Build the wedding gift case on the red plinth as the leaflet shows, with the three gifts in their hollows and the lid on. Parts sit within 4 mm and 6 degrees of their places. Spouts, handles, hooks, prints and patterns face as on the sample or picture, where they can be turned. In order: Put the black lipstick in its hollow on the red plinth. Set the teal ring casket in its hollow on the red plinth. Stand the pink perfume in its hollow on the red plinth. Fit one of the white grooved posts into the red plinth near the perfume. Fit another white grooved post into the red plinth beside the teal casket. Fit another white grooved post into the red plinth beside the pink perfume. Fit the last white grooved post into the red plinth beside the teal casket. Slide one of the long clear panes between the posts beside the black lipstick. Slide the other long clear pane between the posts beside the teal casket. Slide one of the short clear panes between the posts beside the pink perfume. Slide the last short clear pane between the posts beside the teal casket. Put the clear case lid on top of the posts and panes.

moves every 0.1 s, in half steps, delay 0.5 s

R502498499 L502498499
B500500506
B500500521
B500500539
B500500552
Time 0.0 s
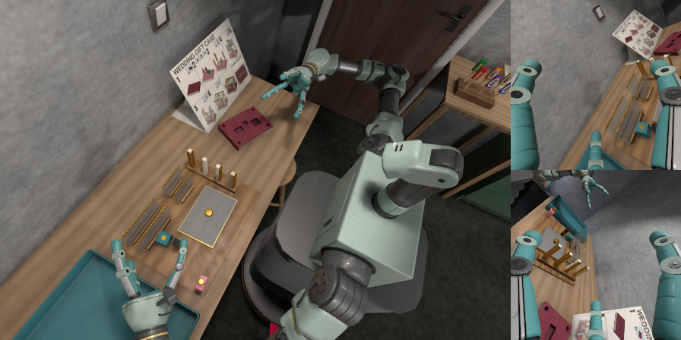C559 R540653414436507423428460556142t500418647i571541647m429541647e646649445 L457650282471507595595510528142t500582647i571459647m429459647e511704213

B500500557
B500500553
B500500540
B500500522
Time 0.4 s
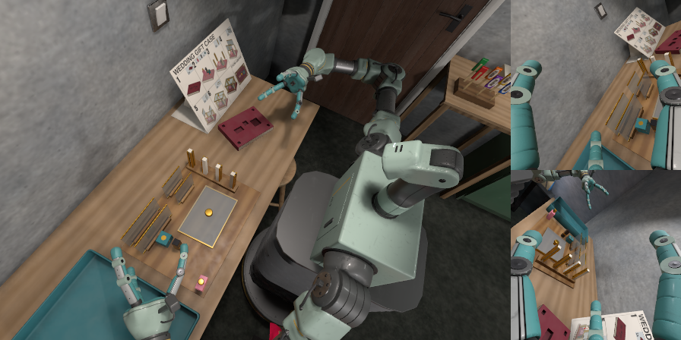C559 R535653411440507421425461553142t500418647i571541647m429541647e643649446 L458650277467507594594510532142t500582647i571459647m429459647e513704211

hold
hold
hold
hold
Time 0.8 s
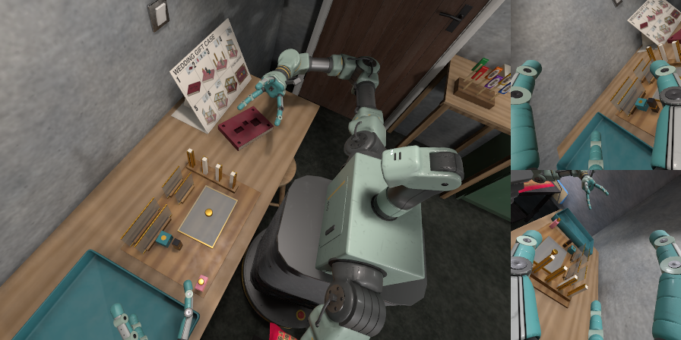C559 R519653400453507412418461541142t500418647i571541647m429541647e620649451 L465650255453507588588510547142t500582647i571459647m429459647e529704198

hold
E497500
E480497
E456494
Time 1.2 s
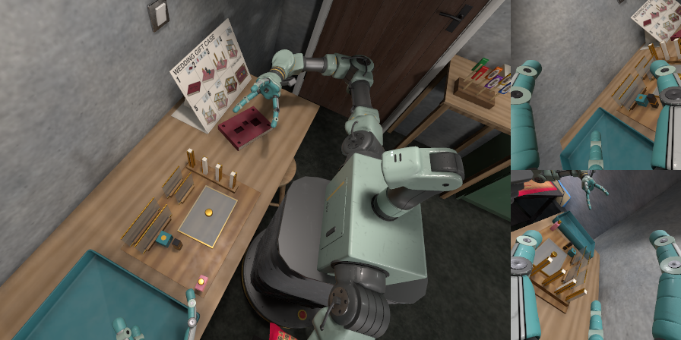C559 R517653398455507411417460539142t500418647i571541647m429541647e614649452 L466650252451507587587510549142t500582647i571459647m429459647e534704196

E438491
E439492
hold
hold
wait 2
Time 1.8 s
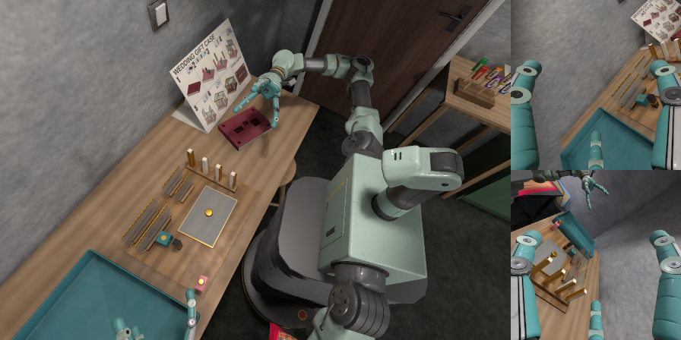C559 R517653398455507411417460539142t500418647i571541647m429541647e614649452 L466650252451507587587510549142t500582647i571459647m429459647e534704196

hold
hold
hold
R498502489505500504500t500506500i495497500m505497500
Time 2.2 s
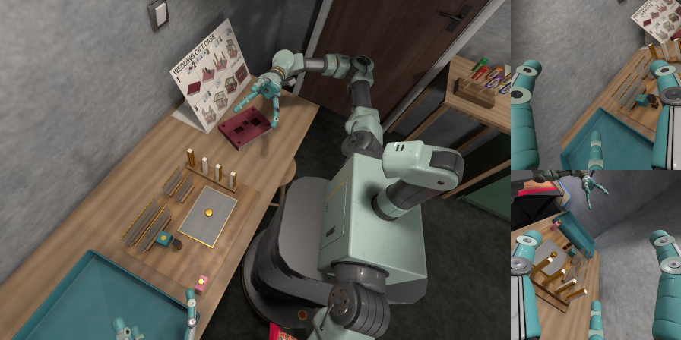C559 R517653398455507411417461539142t500418647i571541647m429541647e614649452 L466650252451507587587510549142t500582647i571459647m429459647e534704196

R493506481512498509500t500512500i490494500m510494500
R485510467520496514500t500511500i490494500m510494500
R477514458527496519500t500509499i491495499m509495499
R472518449532496523500t500506500i491495500m509495500
R470518446536494525500t500505500i490495500m510495500
R469518444536492525500t500506500i490494500m510494500
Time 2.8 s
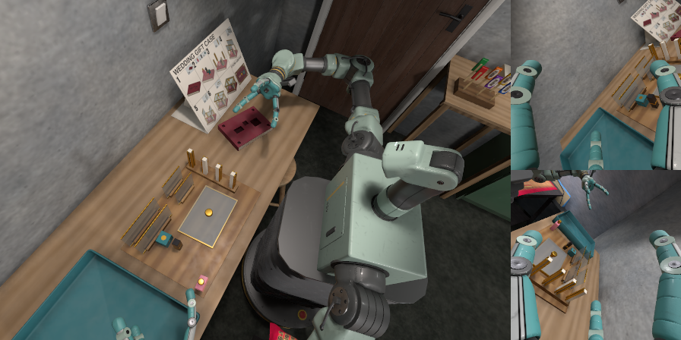C559 R517653398455507411417460539142t500419647i570540647m430540647e614649452 L466650252451507587587510549142t500582647i571459647m429459647e534704196

R471520443537490523500t500507500i490494500m510494500
R469520444535490524500t500508500i490494500m510494500
R471522443535488524500t500508500i490494500m510494500
R469522444535486524500t500508500i490494500m510494500
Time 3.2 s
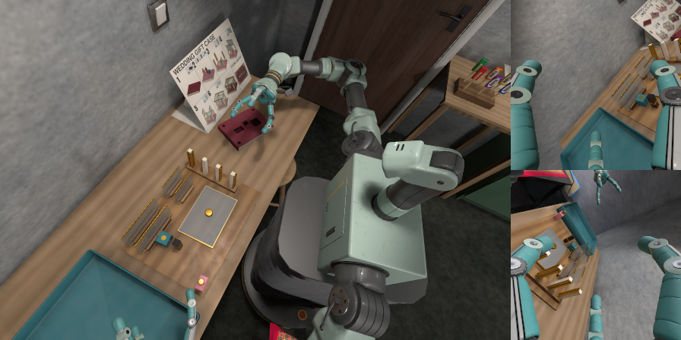C559 R513656391456516412421445529116t500433647i557533647m443533647e608654453 L466650252451507587587510549142t500582647i571459647m429459647e534704196

R471520443537486523500t500508500i490494500m510494500
R470520446536484521500t500509500i489494500m511494500
R470522446534484522500t500511500i489494500m511494500
R469522444534482522500t500512500i494497500m506497500
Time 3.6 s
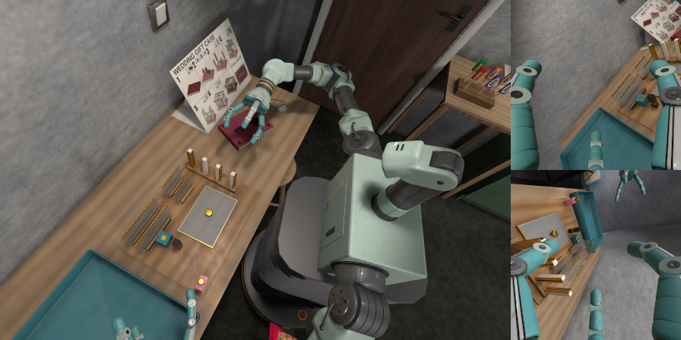C559 R507661380458530414430429510093t500441647i545526647m455526647e597661452 L466650252451507587587510549142t500582647i571459647m429459647e534704196

R471522443534480522500t500512500i495497500m505497500
R471522443535478519500t500512500i497498500m503498500
R470522446535478519500t500503499i494497498m506497498
R469522444532478518500t500512496i483490493m517490493
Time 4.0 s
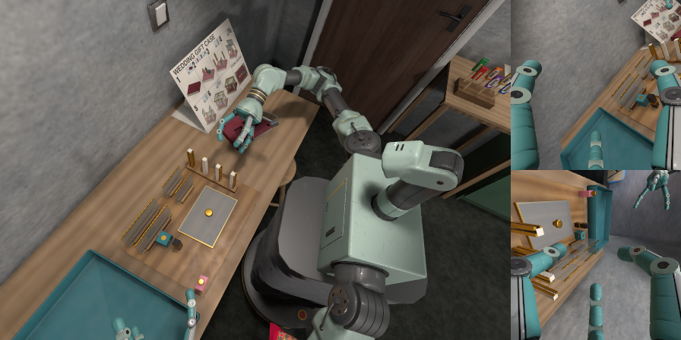C559 R501666370460543419442420486068t500451647i533519647m467519647e582664450 L466650252451507587587510549142t500582647i571459647m429459647e534704196

R469522444532476518500t500502499i497498499m503498499
R471524443532476518500t500511497i490494496m510494496
R470522446531474517500t500499502i509505503m491505503
R472522445531474517500
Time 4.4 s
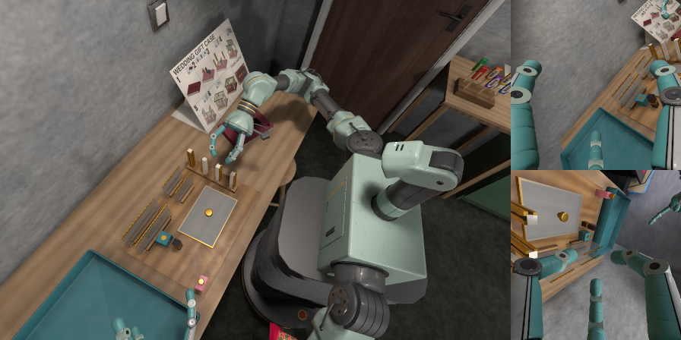C559 R495671360464555425456419462047t500466647i526515647m474515647e567664446 L466650252451507587587510549142t500582647i571459647m429459647e534704196

R469524444530472515500
R469524444530472515500
R469524444529470513500
R470524446530470512500
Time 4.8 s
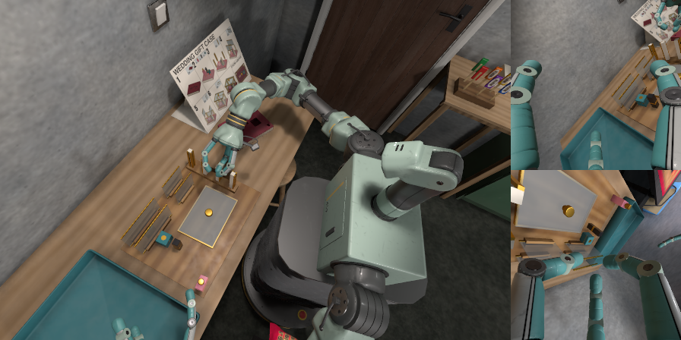C559 R489676349468566432473425440028t500473645i517510644m483510644e552661439 L466650252451507587587510549142t500582647i571459647m429459647e534704196

R470526446530468512500
R470524446528468511500
R472526445527468510500
R471526443526468508500
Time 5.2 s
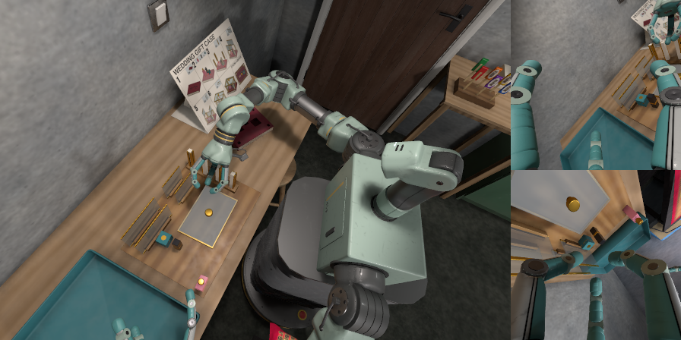C559 R483681339472575440493436423039t500472646i524514646m476514646e538656429 L466650252451507587587510549142t500582647i571459647m429459647e534704196

R469526444526466508500
R469526444526466508500
R470528446525464506500
R470530446524464505500
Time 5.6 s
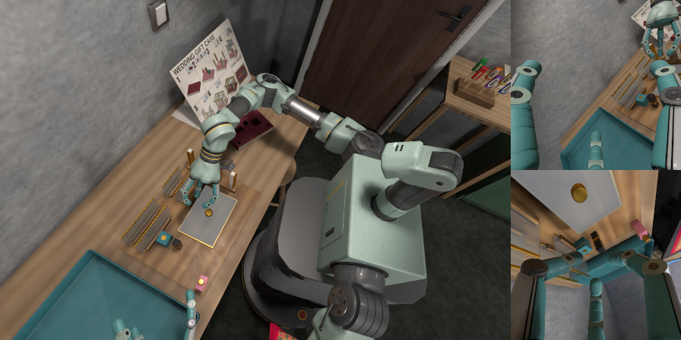C559 R477687329478584450514452413040t500472646i524514646m476514646e527651416 L466650251451507587587510549142t500582647i571459647m429459647e534704196

R470532446524464505500
R472532449523466503500
R475532454520468502500
R483532468513478502500
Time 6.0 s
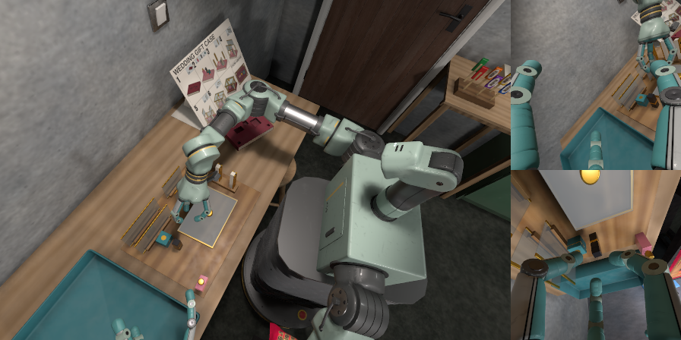C559 R471692318483590461535468412040t500472646i524514646m476514646e517646401 L466650251451507587587510549142t500582647i571459647m429459647e534704196

R492532482507488500500
R499522494503496501500
R500508500501498502500
hold
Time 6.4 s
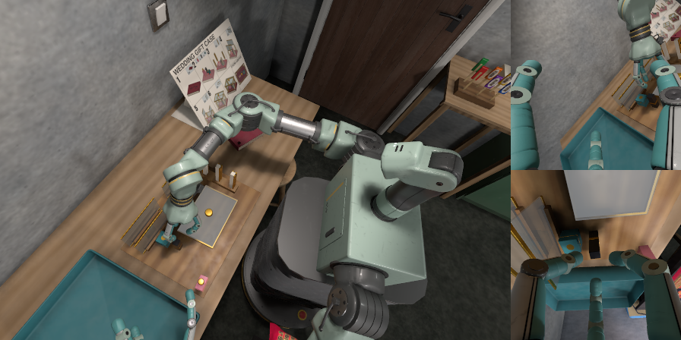C559 R465699308489595472556482419040t500472646i524514646m476514646e511643383 L466650251451507587587510549142t500582647i571459647m429459647e534704196

hold
hold
hold
R504496502
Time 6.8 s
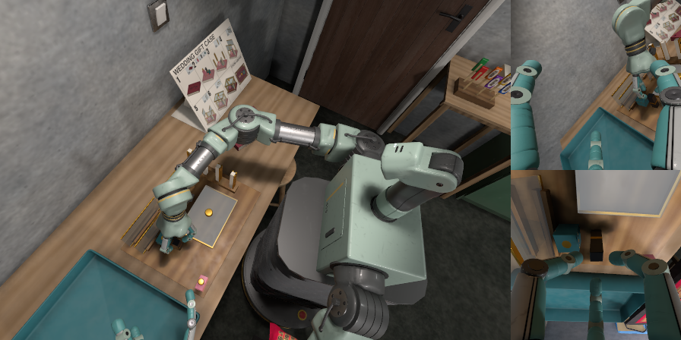C559 R462705304492597477564487424040t500472646i524514646m476514646e509645374 L466650251451507587587510549142t500582647i571459647m429459647e534704196

R506494503
hold
R505494501
hold
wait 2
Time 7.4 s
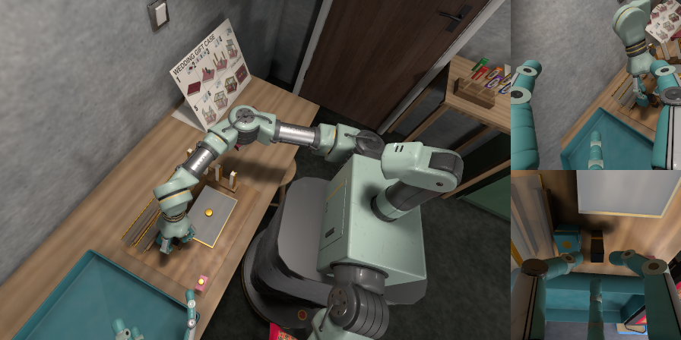C559 R462705304492597477565488425040t500472646i524514646m476514646e509645374 L466650251451507587587510549142t500582647i571459647m429459647e534704196

R502508503
R502520503
R504530502
R504532502
R504530502
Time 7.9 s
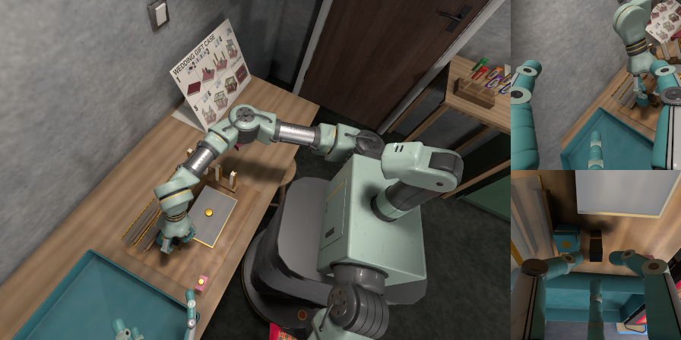C559 R463705304492597477565488425040t500472646i524514646m476514646e509644374 L466650251451507587587510549142t500582647i571459647m429459647e534704196

R504526502
hold
R503506501
hold
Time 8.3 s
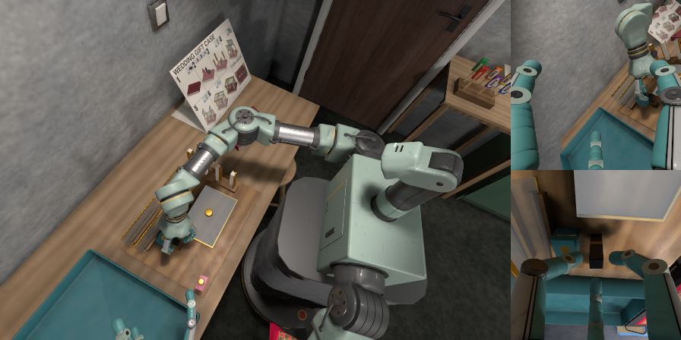C559 R463709304492597477565488425040t500472646i524514646m476514646e509646374 L466650251451507587587510549142t500582647i571459647m429459647e534704196

Rt500504500i498499500m502499500
Rt500505500i497498500m503498500
hold
Rt500505500i497498500m503498500
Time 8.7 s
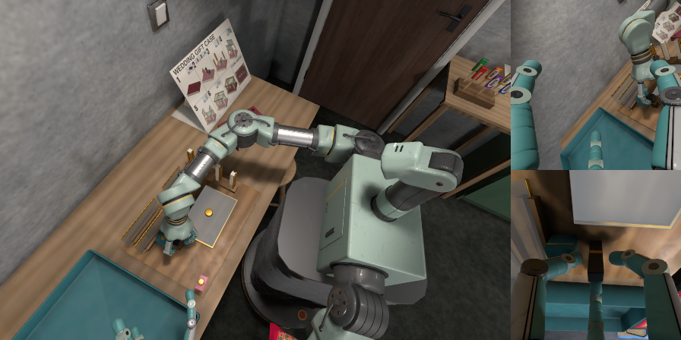C559 R463713304492597477565488425040t500472646i524514646m476514646e509650374 L466650251451507587587510549142t500582647i571459647m429459647e534704196

Rt500505500i497498500m503498500
Ri497498500m503498500
Rt500505500i497498500m503498500
Rt500505500i497498500m503498500
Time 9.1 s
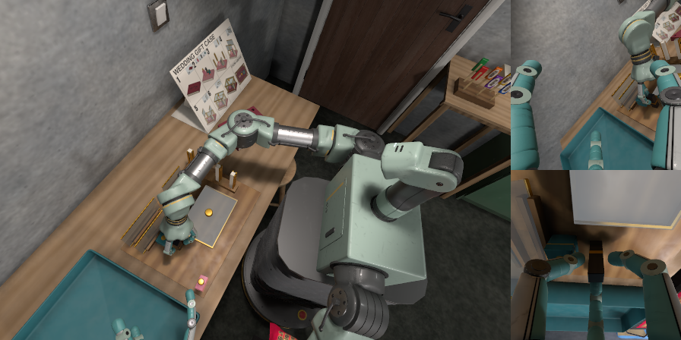C559 R463714304492597477565488425035t500476646i523513646m477513646e509650374 L466650251451507587587510549142t500582647i571459647m429459647e534704196

Ri497498500m503498500
Rt500499500i501501500m503498500
Rt500502499i497498499m503499499
Rt500506497i493496497m506497497
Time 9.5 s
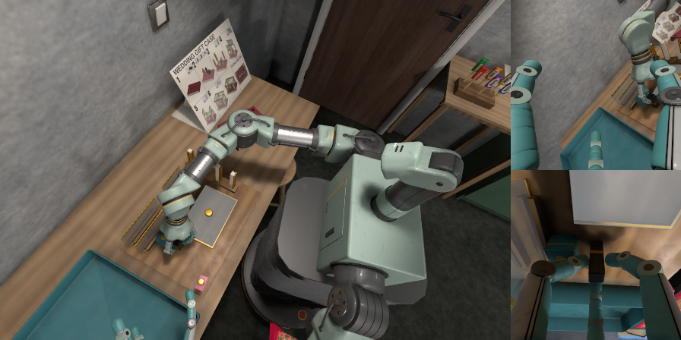C559 R463714304492597477565488425026t500481646i519511646m481511646e509650374 L466650251451507587587510549142t500582647i571459647m429459647e534704196

Rt500510496i488493495m510495495
Ri489494495
Rt500507497
hold
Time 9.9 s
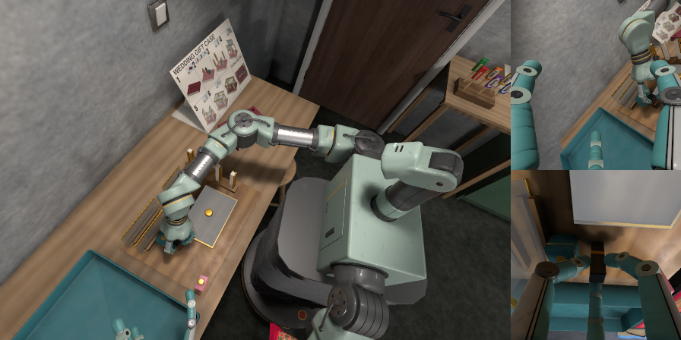C559 R463713304492597477565488425023t500483647i519511647m483510647e509650374 L466650251451507587587510549142t500582647i571459647m429459647e534704196

hold
R504480502
R502460503
R505438509
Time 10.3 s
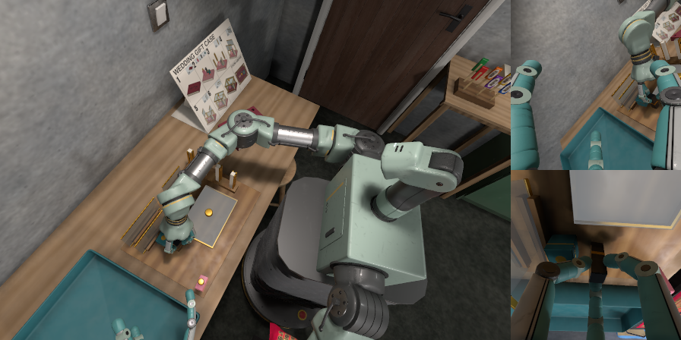C559 R463714304492597477565488425019t500486646i517510646m484509646e509650374 L466650251451507587587510549142t500582647i571459647m429459647e534704196

R508426518500496500500
R517416541502492499500
R527414561502486499500
R533420583502482499500
R538430596502478499500
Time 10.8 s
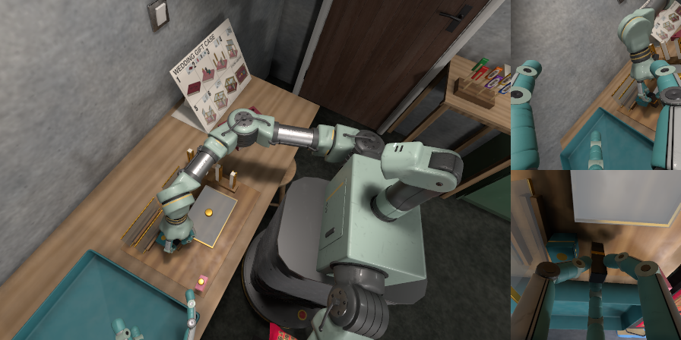C559 R463711304492597477565488425019t500486646i517510646m484509646e509648374 L466650251451507587587510549142t500582647i571459647m429459647e534704196

R542444603502478499500
R543452607502476499500
R544460609502476499500
R545466611502476499500
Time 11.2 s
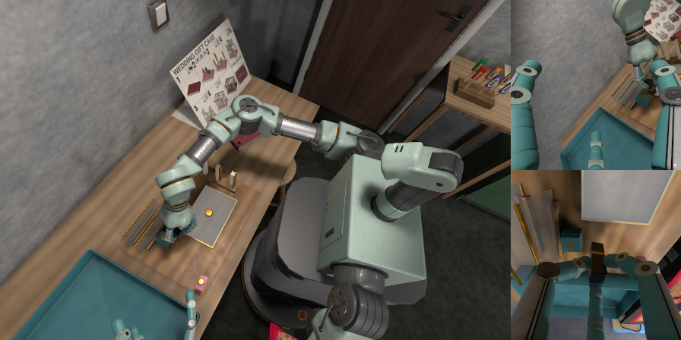C559 R465697310493597478568489427019t500486646i517510646m484509646e511638381 L466650251451507587587510549142t500582647i571459647m429459647e534704196

R546474612502476499500
R547478614502474499500m510497496
R545484615502474499500
R545488615502474499500
